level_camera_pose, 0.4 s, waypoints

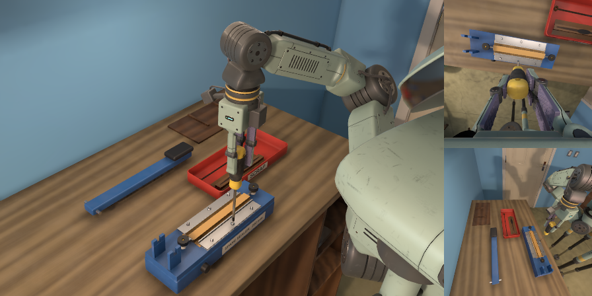R 54 547 740, 0 100 0, 53 0 85, 31. Base. Camera 793, 2 57 82, 100 -4 0
R513637435500600500553500585031 B500500500

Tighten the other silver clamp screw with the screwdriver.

R513639435500600500578500563022
